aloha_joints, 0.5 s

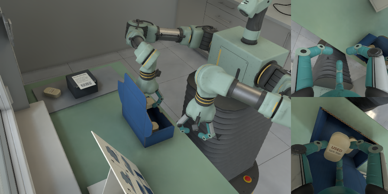R joints 100 24 -87 98 -120 117 129, 484 -75 99, 0 0 -100, 6 100 0, 56, tips 0 -40 140, 30 17 140, -30 17 140. L joints 116 43 -97 106 -103 112 5, 453 192 169, 0 -7 -100, 92 -38 3, 37, tips 0 27 133, 23 -13 133, -23 -13 132. Torso joints 179. Base. Camera 955 639 839, -43 -65 -63, -85 52 4
[2.032, 0.746, -1.690, 1.858, -1.798, 1.951, 0.082, 0.26, 0.000, 0.027, 0.133, 0.023, -0.013, 0.133, -0.023, -0.013, 0.132, 1.744, 0.412, -1.519, 1.715, -2.087, 2.049, 2.259, 0.40, 0.000, -0.040, 0.140, 0.030, 0.017, 0.140, -0.030, 0.017, 0.140, 0.179, 0.000, 0.000, 0.000]

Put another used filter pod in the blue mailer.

[2.032, 0.746, -1.690, 1.857, -1.798, 1.951, 0.082, 0.26, 0.000, 0.027, 0.133, 0.024, -0.013, 0.133, -0.023, -0.014, 0.133, 1.688, 0.418, -1.535, 1.718, -2.119, 2.005, 2.272, 0.29, 0.000, -0.027, 0.136, 0.028, 0.009, 0.138, -0.025, 0.008, 0.137, 0.179, 0.000, 0.000, 0.000]
